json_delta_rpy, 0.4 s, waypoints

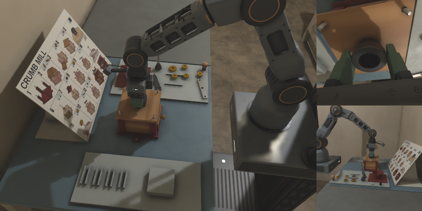R 524 44 134, 1 1 -100, 3 -100 -1, 56. Base. Camera 399 614 782, 7 -64 -77, -99 -12 2

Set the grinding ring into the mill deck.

{"arm": {"position": {"x": -0.5, "y": 0.8, "z": -5.4}, "rotation": {"roll": -0.3, "pitch": 0.0, "yaw": 0.0}, "grip": 0.48}}
